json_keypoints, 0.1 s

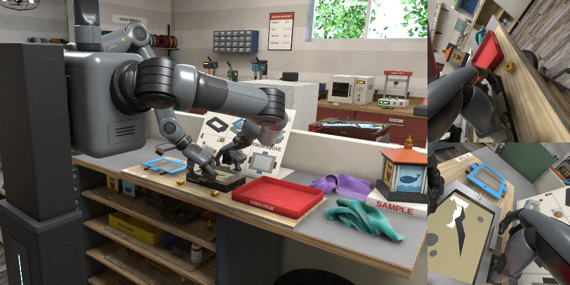R 587 -58 36, -1 1 -100, 14 99 1, 28, tips 17 16 110, 27 77 111, 6 44 74, -13 41 66. L 442 -61 39, 35 1 -94, -17 98 -5, 31, tips 17 -14 109, 27 -79 110, 6 -44 75, -13 -40 66. Base. Camera -473 -838 473, 75 61 -24, 63 -77 2
{"right": {"points": [587.8, -58.7, 156.3, 583.3, -81.6, 36.2, 589.8, -33.9, 36.5], "thumb": [17.2, 15.5, 110.1], "index": [26.7, 76.7, 110.6], "middle": [5.6, 43.8, 74.1], "ring": [-13.2, 40.6, 65.8]}, "left": {"points": [399.9, -61.9, 151.9, 437.3, -35.7, 38.0, 446.0, -85.5, 40.7], "thumb": [17.2, -14.2, 108.6], "index": [26.9, -78.8, 109.9], "middle": [5.6, -43.8, 74.5], "ring": [-13.1, -40.3, 66.4]}, "base": [0.0, 0.0, 0.000]}

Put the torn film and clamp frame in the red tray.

{"right": {"points": [587.9, -58.8, 156.4, 583.6, -79.8, 36.3, 589.7, -35.9, 36.5], "thumb": [17.2, 19.5, 110.1], "index": [26.7, 72.7, 109.5], "middle": [5.6, 43.8, 71.1], "ring": [-13.2, 40.6, 63.8]}, "left": {"points": [400.3, -62.1, 150.8, 437.5, -35.4, 37.0, 446.2, -85.5, 39.5], "thumb": [17.3, -14.1, 108.6], "index": [26.7, -78.9, 109.8], "middle": [5.6, -44.1, 75.0], "ring": [-13.1, -40.3, 66.5]}}
